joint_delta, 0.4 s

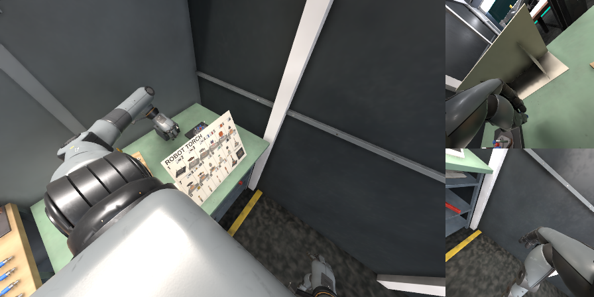R joints -47 17 -28 123 -22 -39 30, 294 -197 834, 1 1 -100, 100 0 1, 96, tips 17 -13 122, 29 106 123, 6 107 125, -18 107 121. L joints -11 64 17 69 104 -91 -112, 351 616 953, 16 1 -99, -21 98 -2, 0, tips 17 -39 124, 24 -55 125, 6 -56 125, -13 -41 61. Torso joints 795. Base. Head 40 52. Camera 109 49 1544, 48 40 -78, 64 -77 0

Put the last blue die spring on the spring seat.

R497500500501498502500500t500500500i500500500m500500500r500500500 L497500502502501500499499t499496499i500502499m500502499r500500500 B610500502
